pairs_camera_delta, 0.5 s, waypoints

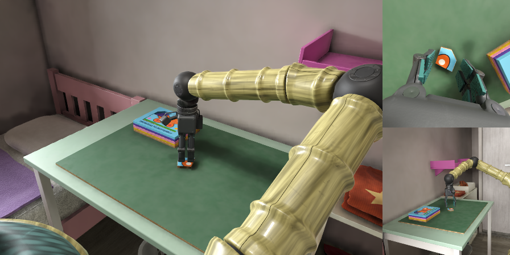R -16 79 1003, -3 88 48, 1 -48 88, 60. Camera 619, 2 -87 -49

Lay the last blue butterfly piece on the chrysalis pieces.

position x=-2 y=+27 z=+16 rotation rx=+0.3 ry=+0.2 rz=-0.1
